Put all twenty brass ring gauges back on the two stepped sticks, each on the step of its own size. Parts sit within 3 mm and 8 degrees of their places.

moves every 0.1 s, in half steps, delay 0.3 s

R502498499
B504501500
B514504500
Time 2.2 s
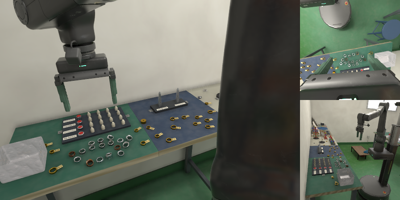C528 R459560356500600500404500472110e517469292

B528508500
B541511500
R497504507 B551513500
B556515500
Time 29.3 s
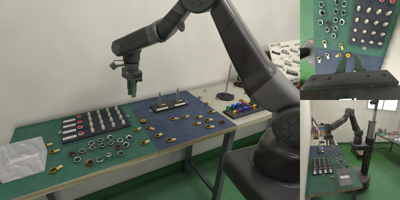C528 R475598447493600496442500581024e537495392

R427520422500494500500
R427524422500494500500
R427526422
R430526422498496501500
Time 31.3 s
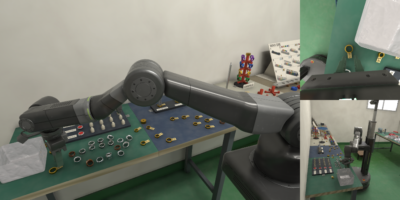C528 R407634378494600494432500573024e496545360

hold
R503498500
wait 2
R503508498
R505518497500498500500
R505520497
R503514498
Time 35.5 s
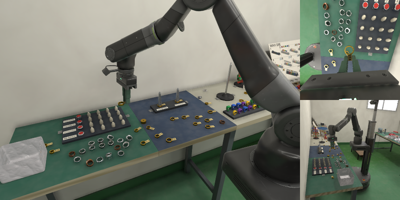C528 R470599434493600496447500585013e537492387

R586498576502506499500
R585500574502506499500
R585500574500506500500
R585502574500506500500
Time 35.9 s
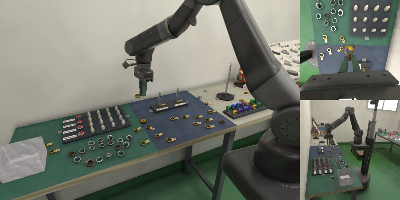C528 R488599450492600496452500588013e546490395

R585504574502506499500
R584506575502506499500
R585508574500506500500
R585512574501506502500
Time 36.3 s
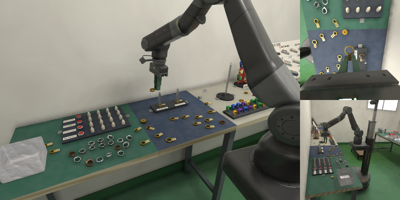C528 R509599468492600496456500590013e553490404

R584514573
R579518569502504499500
R571518565
R554520548
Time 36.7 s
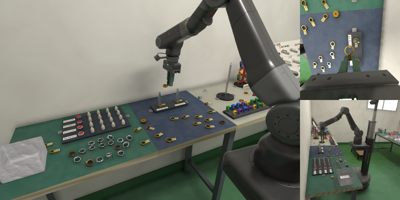C528 R524601483492600497460500592013e560492414

R537518530500500500500
R520512515
R510508507
R504506502
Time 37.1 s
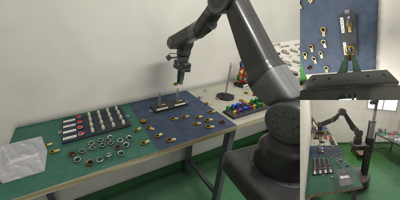C528 R542606498492600497462500593013e566498423

hold
hold
R500498497
hold
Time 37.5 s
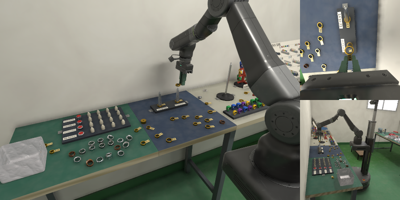C528 R545608501492600497462500592013e567500426

hold
hold
hold
R500498497
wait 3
R502518499
R503540498
R503566498
R502580499
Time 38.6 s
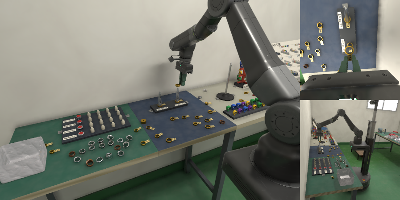C528 R544608500492600497462500592013e567500426

R502582499
R502568499
R500546497
R500526497
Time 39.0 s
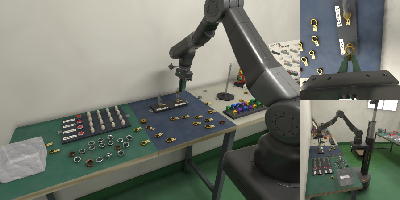C528 R545621500492600497462500592013e565506431

R500512497
R500506497500500500511
hold
hold
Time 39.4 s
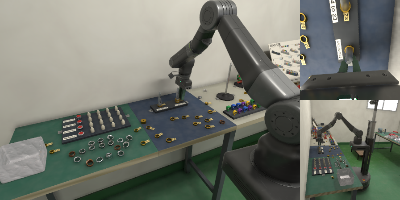C528 R545633501492600497462499593013e563511435

hold
hold
hold
hold
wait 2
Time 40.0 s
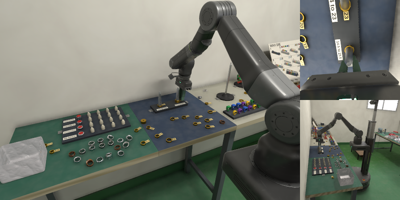C528 R545633501492600497462499593013e563512435

hold
R506482498
R512464496
R526450489
R544446479498502501500
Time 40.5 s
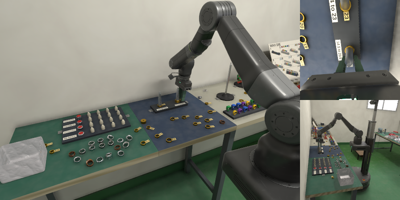C528 R545634500492600497462500593024e563512435

R563454465498506501500
R580470450500510500500
R587488443500512500500
R588502441500512500500
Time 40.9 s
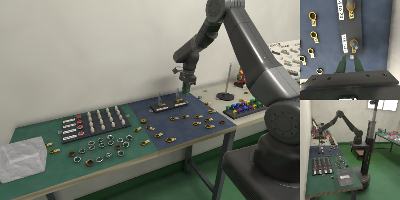C528 R550624498492600497463500593024e567505431

R587516440499510498500
R583524441499508498500
R575532444500508500500
R565536451500506500500
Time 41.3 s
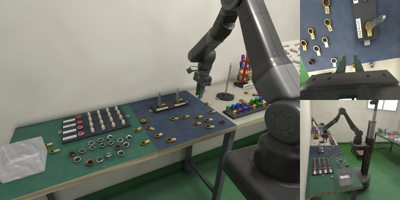C528 R570622485491600498471499596024e577495425

R549536465
R531530478
R513520488
R505512494
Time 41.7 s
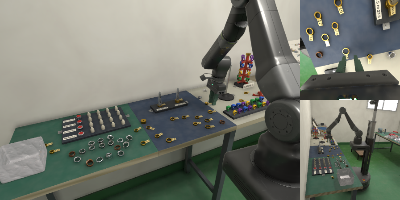C528 R585629474491600498476500597024e584493424

R500506497
hold
hold
hold
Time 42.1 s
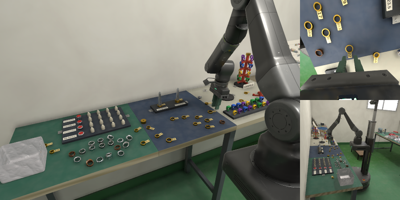C528 R588633472491600498476500597024e586494427

R500512497500502500500
R499522496
R500524497502502499500
R500518497
R500512497
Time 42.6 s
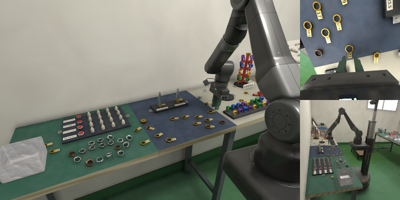C528 R588634472491600498476500597024e586495427

R499506498
R499502498
hold
R502500499500500500476
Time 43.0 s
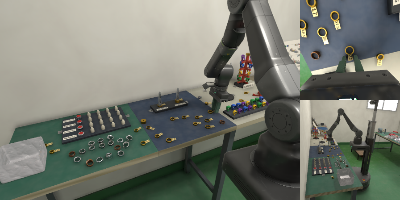C528 R588639471492600498477500597024e585498430

hold
hold
R499498498
hold
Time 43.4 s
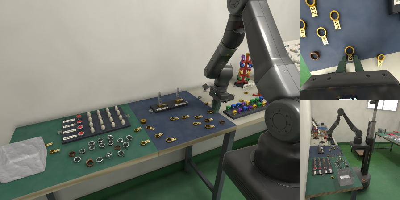C528 R588639472492600498477500597020e585498430

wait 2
R499482498
R497462500
R487436499
R474422504
